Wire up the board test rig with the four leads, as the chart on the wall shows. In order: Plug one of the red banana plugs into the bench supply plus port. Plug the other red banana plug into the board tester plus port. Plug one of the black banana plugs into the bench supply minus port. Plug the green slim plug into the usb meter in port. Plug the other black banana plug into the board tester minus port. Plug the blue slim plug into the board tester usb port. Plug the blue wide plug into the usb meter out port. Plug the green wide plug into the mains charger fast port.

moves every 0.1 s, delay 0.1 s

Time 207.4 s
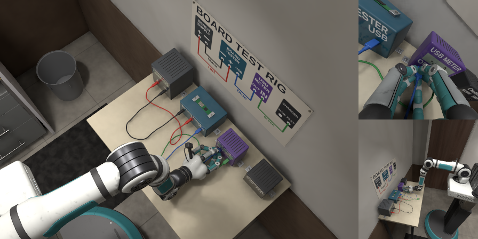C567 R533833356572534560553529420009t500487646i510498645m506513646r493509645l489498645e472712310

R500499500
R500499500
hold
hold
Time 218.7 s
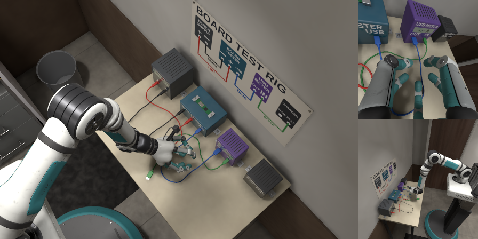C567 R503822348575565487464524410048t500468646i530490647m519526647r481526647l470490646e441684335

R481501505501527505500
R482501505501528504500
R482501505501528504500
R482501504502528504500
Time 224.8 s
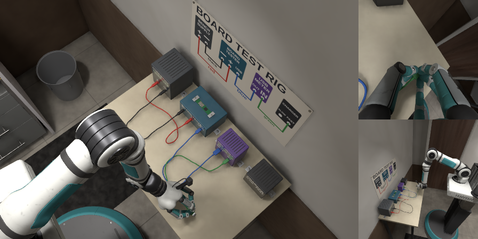C567 R513827301567570475447521418014t500487645i511496644m506510644r492518646l482490646e465682310

R547488484501477499500t500502499i496501498m499497498r500492497l504506497
R548488485500477499500t500503499l505506497
R548487490500476500500r501492497
R548483496500476500500t500499500i500501500m501500500r499495498l502505499
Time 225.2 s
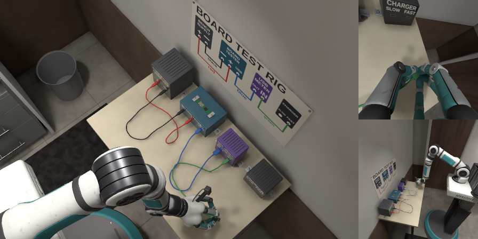C567 R533822295572570500478522405013t500488644i510497644m506509643r492518646l481490645e473678288

R546481503500477499500i501500500m502501501r498496499l501504499
R545479508500477499500
R538482513500479500500t500502499i497501498m499497499r500492497l504506497
R531486517500480500500t500503499i496501498r501492497l505506497
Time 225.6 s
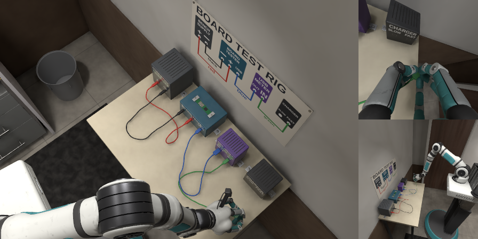C567 R552814297568569524512522403015t500486645i511496644m507511644r492518646l481490645e474675277

R525490524500480500500
R519497534500481500500t500501500i498501499m500498499r500493498l504505498
R514503540500484500500t500498501i501500501m502501501r497496499l500504500
R514506535500490500500
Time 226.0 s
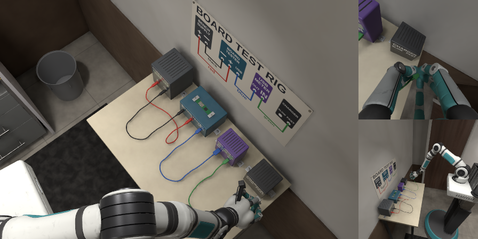C567 R562811309558570542538522410012t500488645i510497644m506509644r493518645l482490645e476680278

R516505525501495500500t500499500r498496499l501505499
R514505516t500503499i496501498m498497498r501492497l505506497
R510504510
R505502506
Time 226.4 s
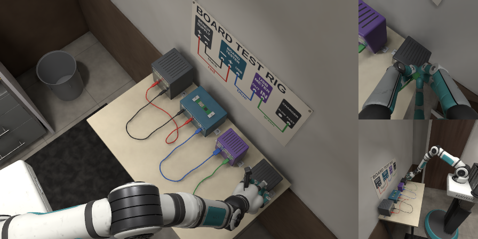C567 R568814318555570546544522413013t500487645i510497644m506510644r492518645l481490645e478686281

Rt500499500i501500500m502501501r498496499l501504499
hold
hold
Rt500502499i497501499m499497499r500493498l504505498
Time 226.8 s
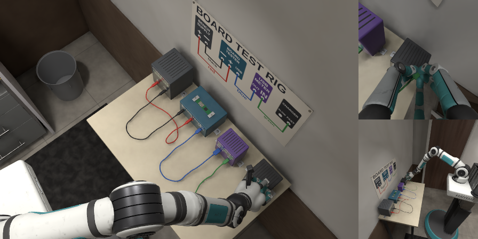C567 R569814319555569546544523413015t500487645i511497644m507511644r492518645l481490645e478686281

Ri496501498m498496498r500492497l505506497
R499500500
Ri498501499m500498499r499494498l504505498
Rt500499500i501500500m502501500r498496499l501504499
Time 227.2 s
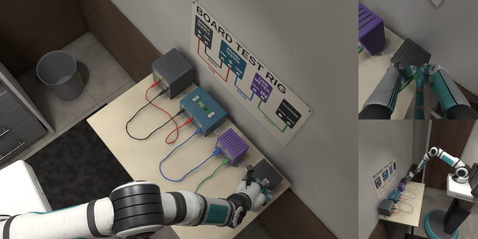C567 R569814319555569546544523413012t500488644i510497644m506509644r493518645l481490645e478686281

Rt500499501m502501501l501504500
Rm501500500
Rt500503499i496501498m498497498r500492497l505506497
Rm498496498
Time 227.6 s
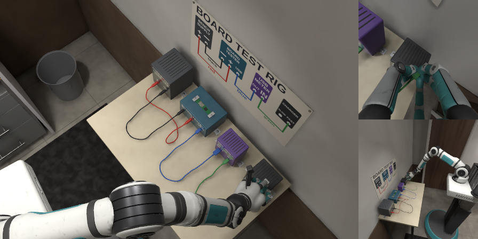C567 R569814319555569546544523413015t500486645i511496644m507511644r492518645l480490646e478686281

R499502501501500498500
R498507501503500496500t500499500i501500500m502501501r498496499l501504499
R498510500505500494500m502501501
R498509499506500492500t500499500
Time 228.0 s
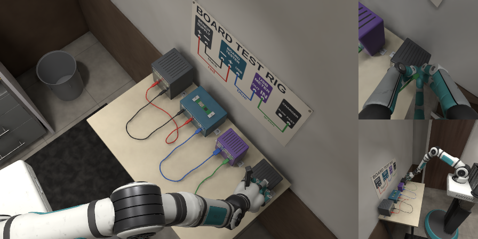C567 R569815319557567548545523414013t500488645i510497644m506510644r492518645l481490645e479687280

R498508499506500492500t500502499i497501499m499497499r500493498l504505498
R498508499507500492500i496501498m498497498r500493497l505506497
R497509499507500492500t500501499i497501499m499498499r500494498l504505498
R498511500506500492500t500497500i502499500m501502500r498497499l502504500
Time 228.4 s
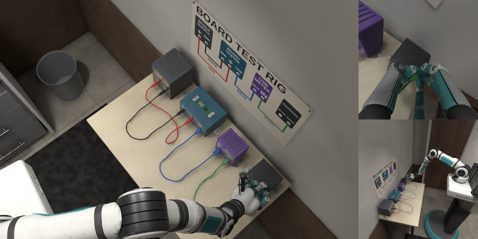C567 R569818318565553554548526416012t500488644i510496644m507509644r493517645l483489644e481695278

R498513501505500493500t500494502i507498502m503506503r496500502l499503502
R498514501505500495500t500494502i508498502m502508503l498503502
R499511501504500497500m501508503r495500503l497503502
Rt500497501m500505501r497500501
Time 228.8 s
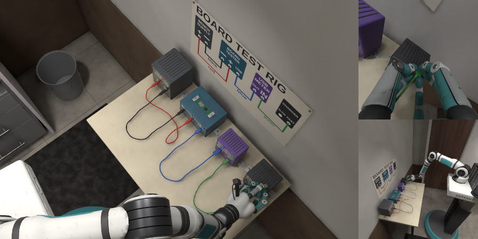C567 R568821318570541558551528419021t500481646i517494646m512514646r490516646l482492646e483702277

hold
R499504502499500500500m499501500l500501500
hold
Rt500498501
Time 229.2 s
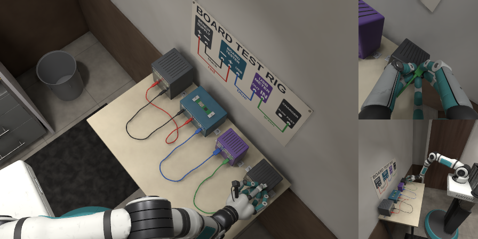C567 R568821318571540558551528419024t500481646i519493646m513517647r488516647l481494647e483703277

Rm498500500
Rt500502501i497501500m497497500r503497500l504501500
Rt500504500i496502500m496496500r503496500l505502500
Rt500505500i496502500m496495500r503495500l505502500
Rt500506500i495502500m495495499r503495500l505502500
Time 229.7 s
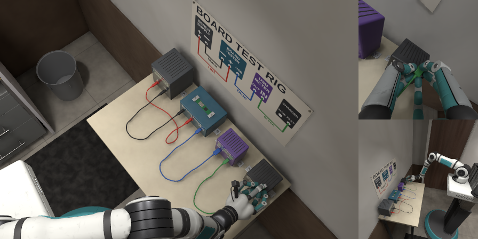C567 R568821318571539558551528419020t500482647i517494647m512514648r490514647l484495647e483703277

Rt500503499i499500499m497498498r501498499l502500499
Rt500509496i490503495m491490494r507490494l511503494
Rt500515491i481506489m486483488r512483488l520506488
Rt500519489i478507486m484479484r515480485l524508485
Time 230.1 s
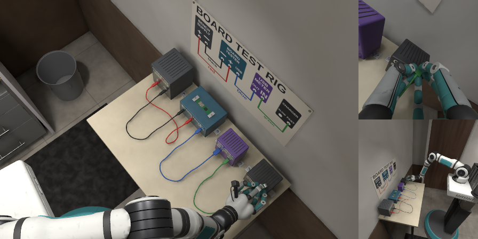C567 R568821318571539559551528419015t500483648i514495646m510512647r492511647l486496647e483703277

Rr513483486l521507486
hold
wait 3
R500504502
R498502501
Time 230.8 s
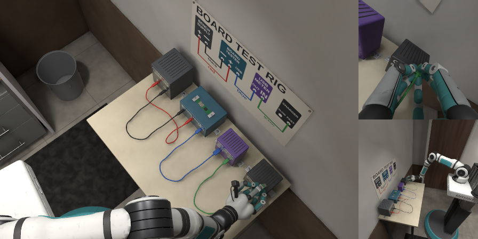C567 R568821318571539558551528419010t500484647i512495645m509510647r494508645l490497645e483703277

R496500499
R489500493
R481503485
R481512484501500499500t500516491i482506488m486483486r510485488l517506488
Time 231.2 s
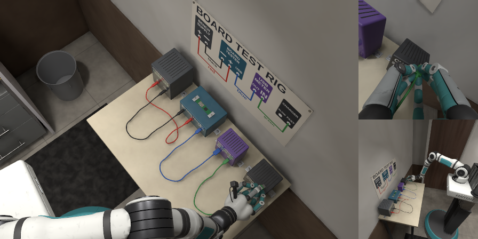C567 R566820316571540558551528419010t500485647i512496645m509511647r495508645l491497645e483701276

R489524489503500497500t500515492i484506490m487484488r509487490l515505490
R497528495503500496500t500513493i486505492m489486490r508489492l513504492
R502521500
R504512503501500499500i485505491
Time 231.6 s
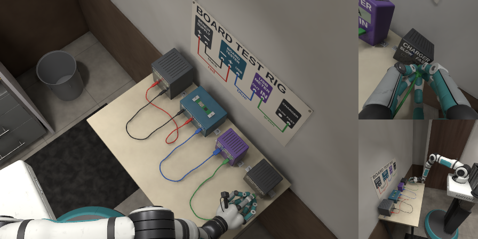C567 R561830311572535559552529420011t500484647i512496646m509511647r495508645l491497645e484712272

R504506504
R502503504
R501501503
hold
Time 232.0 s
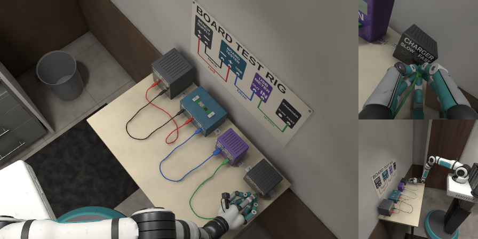C567 R562832312573534560552529420011t500484647i512496646m509511647r495508645l491497645e484714273

Ri486505491r507489492l512504492
hold
hold
R500501501499496498500
R501501501499492497500
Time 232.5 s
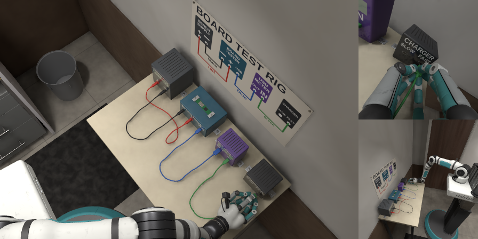C567 R562832312572534560553529420011t500485647i512496646m509511647r494508645l490497645e484714273

R501500500499491497500
R500500500499492497500
R501500501500495498500
R503501503
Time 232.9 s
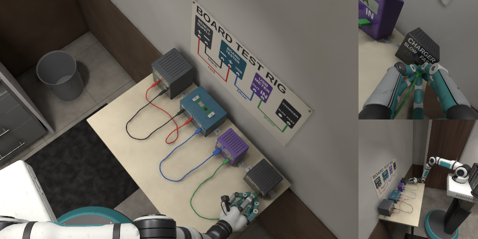C567 R563832312566532568564525427011t500485647i512496646m509511647r494508645l490497645e485717269

R504500504
R504500505
R503500504
R502500503i485505491m488485489r508488491l514504492
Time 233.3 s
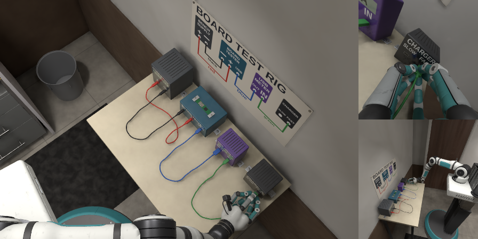C567 R564832313566532569564525427011t500485647i512496646m509511647r494509645l490497645e485718269

R502501503t500515492i483506489m487483487r510486489l516505490
R502503502t500517490i481506487m486481485r511484487l518506488
R503504502i480507487m485481484l519506487
R503504502
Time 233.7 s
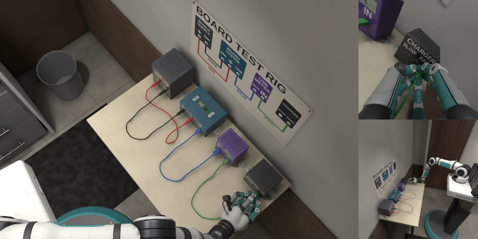C567 R564832313566531569564525427010t500485647i512496645m509511647r495508645l491497645e485718269

R501502502t500515491i483506488m487483486r510486488l516505489
R500500502t500517490i481506487m486481485r511484487l518505487
Ri480506487
Rm486480484l519506487
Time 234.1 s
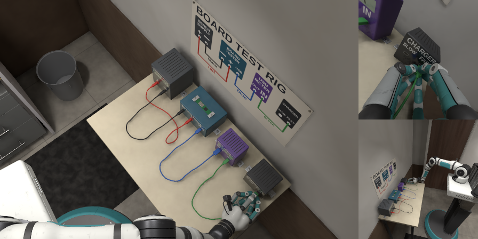C567 R565833313566531569564525427010t500485647i511496645m508511647r494508645l491497645e485719269

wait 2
R503501504t500524484i472509478m480473475r517476478l527508478
R505501505t500527481i468510473m478470470r519474473l531509473
R506501506r519473473
R507501508i468510473m478470470
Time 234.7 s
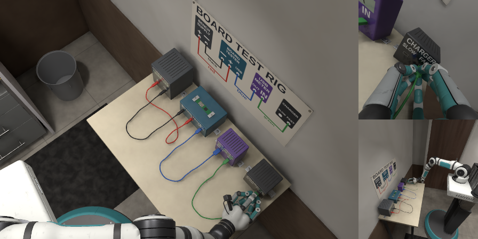C567 R565833313566531569564526427009t500486647i511496645m508511647r495508645l492497644e484719270

R509501509r519474473
R511502510
R512502510
R512501511
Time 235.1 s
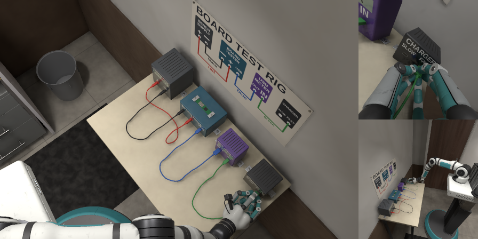C567 R566833315566531569564526427009t500486646i511497645m507511646r494507645l491497644e484721270

hold
hold
R506500506
R502499503
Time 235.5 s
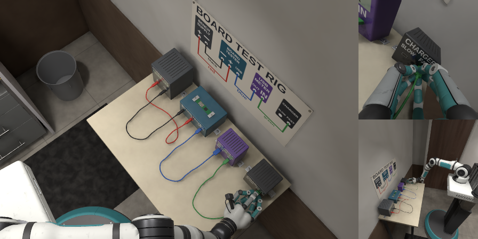C567 R566833315566531569564526427009t500486646i511497645m507511646r494508645l491498644e484721270

R499499501
R496499499
R496499499
Rt500524483i471509476m481472473r518476475l528509476
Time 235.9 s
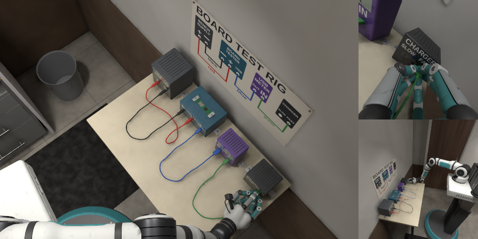C567 R566833314566531569564526427009t500486646i511497645m507511647r494508645l491498645e485719270

Rt500526481i468510473m479469469r520473472l531509473
hold
Rt500526482i469509474m480470470r519474473l530509474
R498500500t500518488i477507483m485477480r514481482l521506483
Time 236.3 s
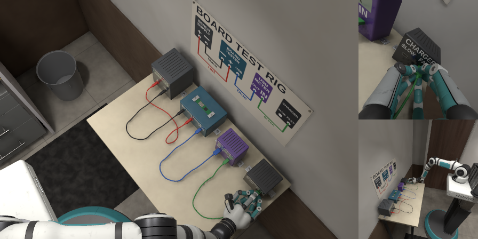C567 R566833314566531569564525427009t500486646i511497645m507512647r494508645l491498645e485719270

R498499500t500502496i496500495m497494493r502498495l502500495
R497499499498501501500t500491500i510496501m506507499r493510501l487495501
R494498497497502503500t500490501i513495502m508508500r492512502l486495502
R490494494496503505500t500490501i513495503m508509501r491513502l488496503
